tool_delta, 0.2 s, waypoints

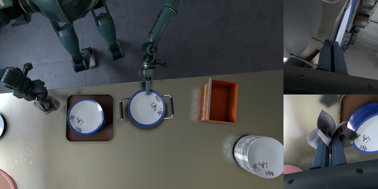R -467 970 122, 3 98 -17, 98 1 21, 7. L 12 1073 152, -4 39 -92, -2 -92 -39, 3. Base. Camera 2000, -2 99 13, 100 2 0

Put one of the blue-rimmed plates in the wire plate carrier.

R500500500500500500499 L500464516503500501497 B500500500
